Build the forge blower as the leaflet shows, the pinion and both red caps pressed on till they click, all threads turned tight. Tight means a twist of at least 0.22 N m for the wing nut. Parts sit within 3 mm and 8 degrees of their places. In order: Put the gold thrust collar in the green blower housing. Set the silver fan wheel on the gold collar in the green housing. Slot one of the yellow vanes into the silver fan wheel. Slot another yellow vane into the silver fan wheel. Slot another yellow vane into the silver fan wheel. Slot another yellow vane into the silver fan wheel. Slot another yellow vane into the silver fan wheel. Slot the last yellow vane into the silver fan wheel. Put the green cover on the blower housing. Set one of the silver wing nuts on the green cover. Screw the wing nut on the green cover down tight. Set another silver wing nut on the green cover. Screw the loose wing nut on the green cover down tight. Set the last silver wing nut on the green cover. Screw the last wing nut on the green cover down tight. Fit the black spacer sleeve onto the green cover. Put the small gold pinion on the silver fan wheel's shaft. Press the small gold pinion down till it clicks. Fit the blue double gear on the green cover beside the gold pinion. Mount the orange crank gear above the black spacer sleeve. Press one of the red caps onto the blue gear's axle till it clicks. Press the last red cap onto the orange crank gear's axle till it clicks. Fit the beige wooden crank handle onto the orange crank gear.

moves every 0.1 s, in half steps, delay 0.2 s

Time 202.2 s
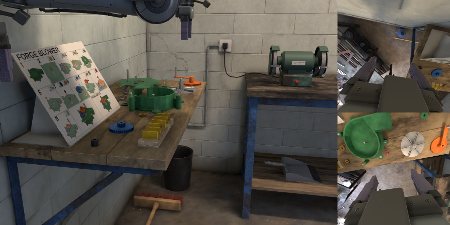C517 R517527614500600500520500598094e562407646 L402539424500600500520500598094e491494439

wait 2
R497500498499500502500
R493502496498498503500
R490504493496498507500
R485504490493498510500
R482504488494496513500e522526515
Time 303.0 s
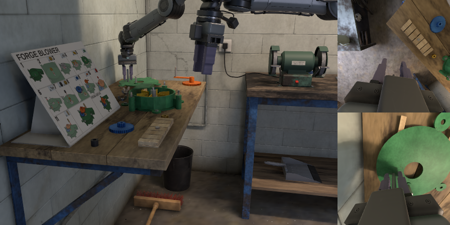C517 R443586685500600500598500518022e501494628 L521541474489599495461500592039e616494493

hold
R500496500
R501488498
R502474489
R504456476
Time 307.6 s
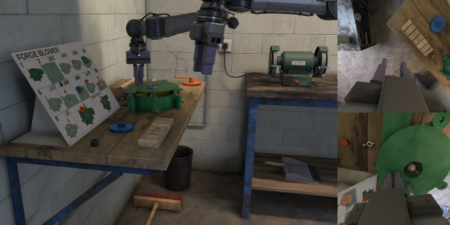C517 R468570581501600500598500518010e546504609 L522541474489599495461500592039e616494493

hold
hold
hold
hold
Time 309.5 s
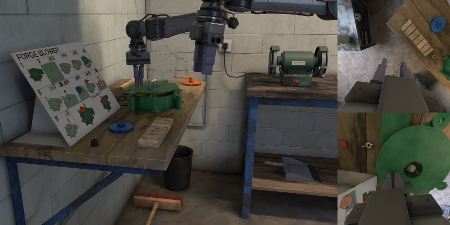C517 R467571582501600501599499516010e546504609 L522541474489599495461500592039e616494493

R499506502
R500504500
R500502500
R499502502
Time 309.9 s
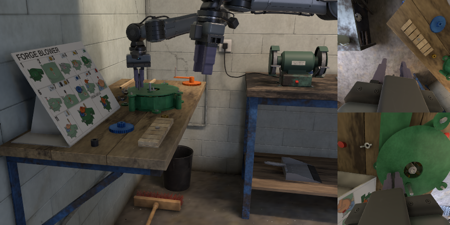C517 R468574582501600500599499516010e547504606 L522541474489599495461500592039e616494493

R499500502
hold
hold
R502502501500500500522
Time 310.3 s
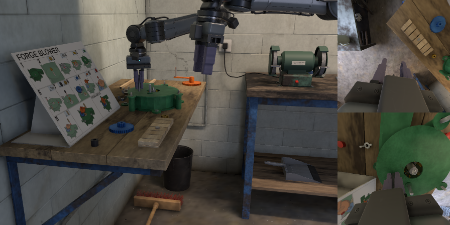C517 R468575582500600500599499516010e547504604 L522541474489599495461500592039e616494493

hold
hold
hold
hold
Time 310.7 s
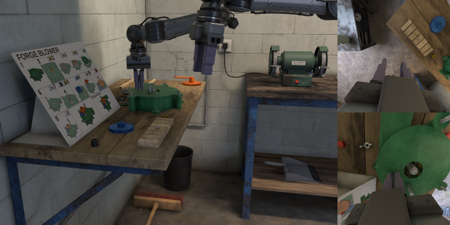C517 R468575582500600500599500516010e548504604 L521541474489599495461500592039e616494493

hold
hold
R500492500
R498482499
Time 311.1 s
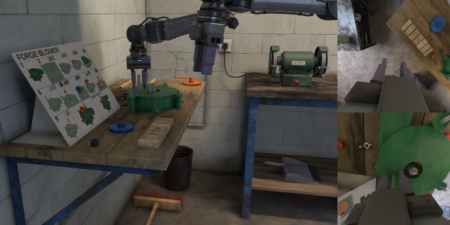C517 R468575582500600500599500516032e548504604 L521541474489599495461500592039e616494493

R499468502
R499456502
R500446500
R499442502
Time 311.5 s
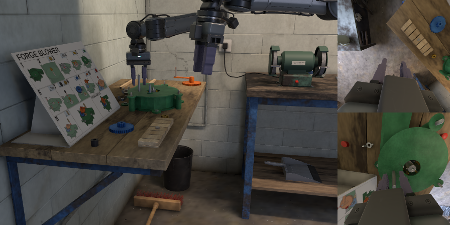C517 R468570582500600500599500516032e547504608 L521541474489599495461500592039e616494493

R495452511500492500500
R490468522498482499500
R482494541498466499500
R474518560500452500500
